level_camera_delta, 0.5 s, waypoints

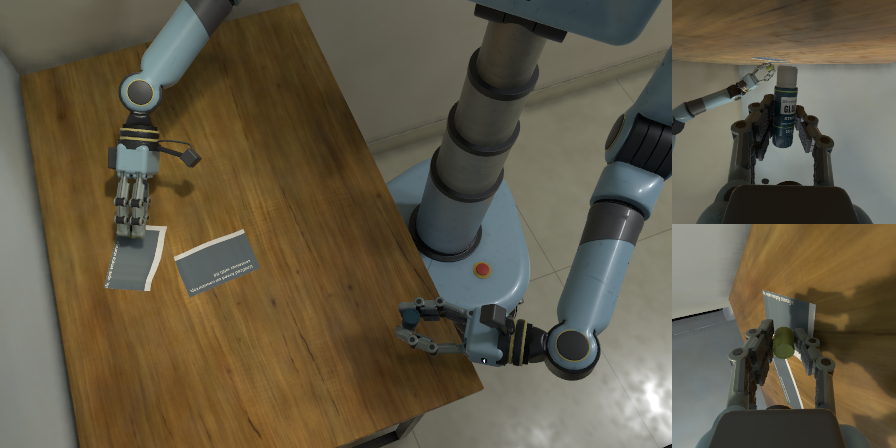R -345 896 449, -8 55 -83, 6 84 55, 23. L 99 832 265, -93 26 26, -27 -1 -96, 19. Camera 1670, 0 89 46, 100 0 0

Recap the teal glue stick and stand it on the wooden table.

R504504556501504499477 L500500500500500500481
